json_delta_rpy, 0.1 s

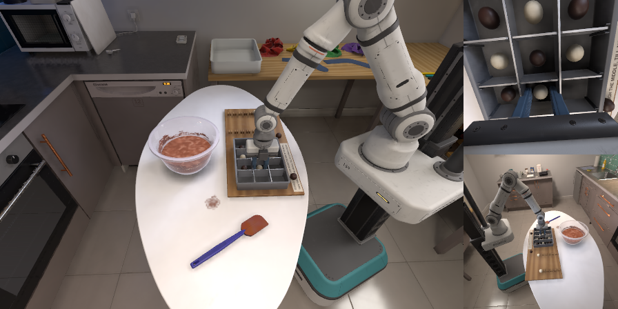R 448 -202 38, 0 0 -100, -92 40 0, 31. Base. Camera 818 307 688, -32 -65 -69, -90 44 1

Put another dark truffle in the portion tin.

{"arm": {"position": {"x": -0.1, "y": 0.1, "z": 6.1}}}
